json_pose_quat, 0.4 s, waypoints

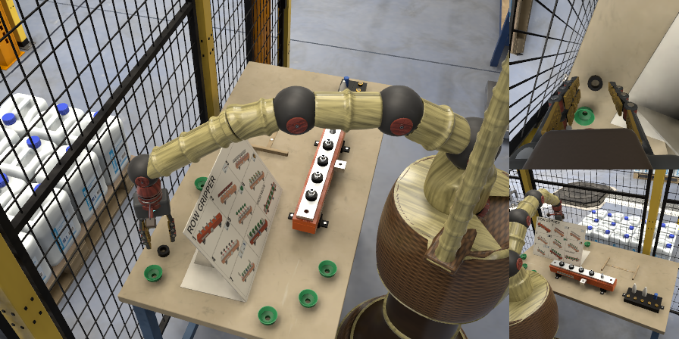R 667 495 886, 1 1 -100, -68 -74 -1, 55. Base. Camera -142 1054 2136, 44 -54 -72, -79 -61 -2
{"arm": {"position": [0.667, 0.495, 0.886], "rotation": [0.004, -0.932, 0.363, -0.002], "gripper": 0.055}, "base": [0.000, 0.000, 0.000]}

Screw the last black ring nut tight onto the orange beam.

{"arm": {"position": [0.661, 0.498, 0.844], "rotation": [0.004, -0.963, 0.270, -0.002]}}
